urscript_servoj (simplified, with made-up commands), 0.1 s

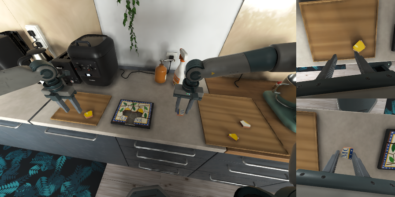R joints 105 46 -117 121 -90 72 91, 513 -238 73, 0 -1 -100, 33 95 -1, 46. L joints 87 59 -92 105 87 -86 36, 578 369 72, 0 0 -100, -18 -98 0, 63. Torso joints 760. Base. Head -6 46. Camera 136 -8 586, 69 -7 -72, -10 -99 0
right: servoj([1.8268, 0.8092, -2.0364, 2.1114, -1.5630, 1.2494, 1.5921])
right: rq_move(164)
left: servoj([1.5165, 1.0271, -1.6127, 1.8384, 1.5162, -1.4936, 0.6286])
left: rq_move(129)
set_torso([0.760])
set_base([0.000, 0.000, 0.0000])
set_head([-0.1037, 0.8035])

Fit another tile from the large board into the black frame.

right: servoj([1.7948, 0.6298, -1.9882, 2.0847, -1.5512, 1.2349, 1.3045])
right: rq_move(184)
left: servoj([1.5165, 1.0280, -1.6123, 1.8390, 1.5167, -1.4931, 0.6283])
set_base([0.000, 0.000, 0.0002])
set_head([-0.1013, 0.8035])
